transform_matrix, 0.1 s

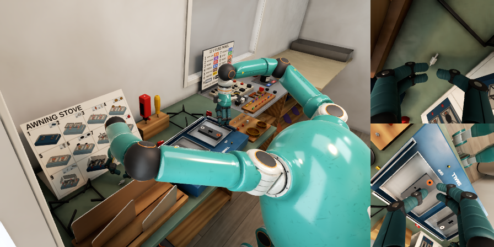R 449 -26 152, -8 4 -100, -91 39 9, 16, tips 0 -17 146, 12 16 146, -12 15 147. L 529 445 39, 1 0 -100, 74 67 0, 14, tips 0 16 129, 12 -14 131, -12 -15 131. Base. Camera -137 725 752, 62 -56 -55, -64 -76 5
right matrix: -0.396 -0.914 -0.084 0.449 -0.918 0.394 0.038 -0.026 -0.001 0.092 -0.996 0.152; gripper: 0.016; thumb: 0.000 -0.017 0.146; index: 0.012 0.016 0.146; middle: -0.012 0.015 0.147
left matrix: -0.669 0.744 0.005 0.529 0.744 0.669 -0.004 0.445 -0.007 0.001 -1.000 0.039; gripper: 0.014; thumb: 0.000 0.016 0.129; index: 0.012 -0.014 0.131; middle: -0.012 -0.015 0.131
base: 0.000 0.000 0.000

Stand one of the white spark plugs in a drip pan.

right matrix: -0.396 -0.914 -0.084 0.449 -0.918 0.394 0.038 -0.025 -0.001 0.092 -0.996 0.152; middle: -0.012 0.016 0.146
left matrix: -0.669 0.744 0.005 0.529 0.744 0.669 -0.004 0.445 -0.007 0.001 -1.000 0.031; index: 0.012 -0.015 0.131
